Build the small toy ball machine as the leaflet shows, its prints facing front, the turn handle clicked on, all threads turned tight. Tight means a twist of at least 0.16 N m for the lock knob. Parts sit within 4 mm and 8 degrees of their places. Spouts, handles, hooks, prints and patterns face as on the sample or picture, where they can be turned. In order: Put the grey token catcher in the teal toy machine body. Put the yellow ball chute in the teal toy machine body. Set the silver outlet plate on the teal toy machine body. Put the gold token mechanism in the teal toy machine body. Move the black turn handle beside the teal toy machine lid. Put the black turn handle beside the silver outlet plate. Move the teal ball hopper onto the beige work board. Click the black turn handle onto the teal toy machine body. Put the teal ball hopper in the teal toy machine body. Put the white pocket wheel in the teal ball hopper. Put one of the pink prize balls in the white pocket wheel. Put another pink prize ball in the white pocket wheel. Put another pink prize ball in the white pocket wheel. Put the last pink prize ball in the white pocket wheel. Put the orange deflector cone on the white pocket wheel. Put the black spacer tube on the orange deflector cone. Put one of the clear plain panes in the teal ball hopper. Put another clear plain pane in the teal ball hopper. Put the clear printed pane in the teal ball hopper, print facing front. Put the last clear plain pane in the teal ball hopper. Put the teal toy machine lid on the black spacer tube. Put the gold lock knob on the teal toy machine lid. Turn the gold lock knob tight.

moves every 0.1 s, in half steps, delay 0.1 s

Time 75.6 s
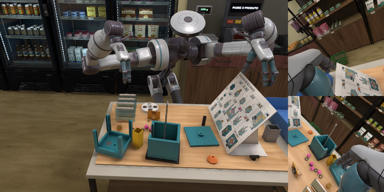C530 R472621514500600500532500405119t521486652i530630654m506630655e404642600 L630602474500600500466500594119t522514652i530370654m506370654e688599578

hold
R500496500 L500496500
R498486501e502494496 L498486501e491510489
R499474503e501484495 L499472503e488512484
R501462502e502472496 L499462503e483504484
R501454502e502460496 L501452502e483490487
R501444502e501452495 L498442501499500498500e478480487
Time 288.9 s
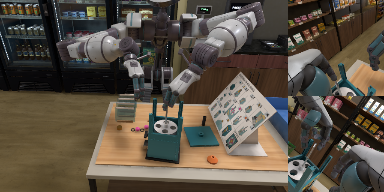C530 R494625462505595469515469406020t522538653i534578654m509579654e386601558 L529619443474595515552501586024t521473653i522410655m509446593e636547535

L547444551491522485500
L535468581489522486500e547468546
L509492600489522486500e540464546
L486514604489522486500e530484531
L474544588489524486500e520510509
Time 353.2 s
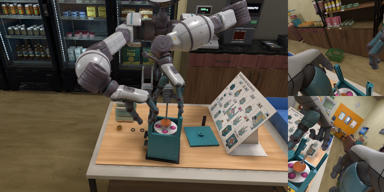C530 R501624414530595497595469490020t522538653i534578654m509579654e440596522 L527622443482596478424500565085t522514652i522371653m509446592e613544527

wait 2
L511486510t500493502i500508502
L523476523502500499500t500489502i500512502
L544478541t500487501i500514501
L559492555503500498500t500488500i500512500e561482531
L573504566t499491500i499510500e571486536
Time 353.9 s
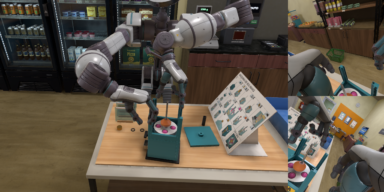C530 R501624414531595497595469490020t522538653i534578654m509579654e440596522 L531618447482596479424501565069t522504654i522383655m509446592e619542530

L575510569503500498500t499491500i499510500e578492539
L577516573503500498500t500490500i500510500e579498541
L577518573505498497500t500490500i500511500e578498544
L577522573t500490500i500511500e576504545
L576524571503500498500t500491500i500511500e575510546
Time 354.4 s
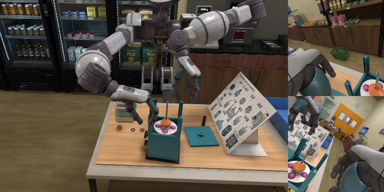C530 R501624414530595497595469490020t522538653i534578654m509579654e440596522 L551621465484597480424500565045t521489654i521399655m509446592e639540541

L575528569504500495500t500491500i501510500e572514545
L575534569t500491500i501505500e570518546
L573542566505500497500t500490500i500504500e567526546
L569548563t500499499i500505499e566528547
L561562559503500498500t500501500i500502500e561554535
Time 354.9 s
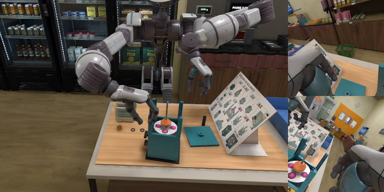C530 R501624414531595497595469490020t522538653i534578654m509579654e440596522 L572630485486598483424501565024t521473654i522412655m509446592e661546555

L556570553503500498500t500499500e557570528
L547584542505500497500t500498500i500500501
L538588531t501494499i501505499m500500499
L523592523503500498500t500497500i500499500m500500501
L514586515i500498500e508568490
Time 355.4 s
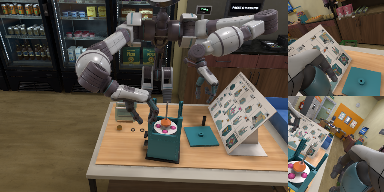C530 R501623414530595497595469490020t522538653i534578654m509579654e440596522 L584648496488598485424500565021t521472653i523415655m509446592e671559559

L506572506502498499500e505560485
L503556501
L500528500500500500500
L498510501
hold
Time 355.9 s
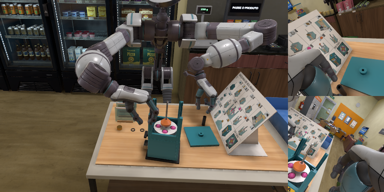C530 R501624414530595497595469490020t522538653i534578654m509579654e439596522 L586665498489598487424500565020t521471653i523413655m509446593e672571557

L500500500
L503502498
L513512490
L520524483
L518538484
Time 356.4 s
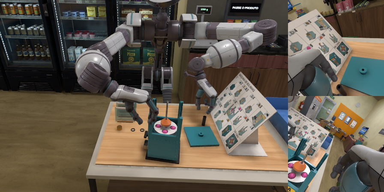C530 R501624414530595497595469490020t522538653i534578654m509579654e439596522 L586666497489598487424500565020t521471653i523413655m509446593e672572557

L511546491
L504542495e500538496
L502530499e502536499
L500514500e500522500
Le504508502
